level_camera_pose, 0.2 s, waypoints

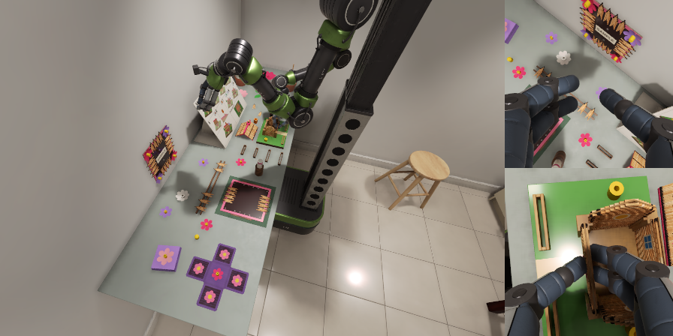R 192 871 988, -24 88 -41, -95 -12 29, 0, tips 0 -9 144, 12 7 147, -12 7 146. L -159 515 687, -50 85 -17, -33 0 95, 20, tips 0 19 145, 12 -18 147, -12 -18 147. Base. Camera 935, 4 79 61, 100 -5 0
R548718497476588459405488529000t500500500i500500500m500500500 L460629422450585483467500595020t500500500i500500500m500500500 B500500500

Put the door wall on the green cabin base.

R548719497476588459405488529000t500525485i500474484m500479488
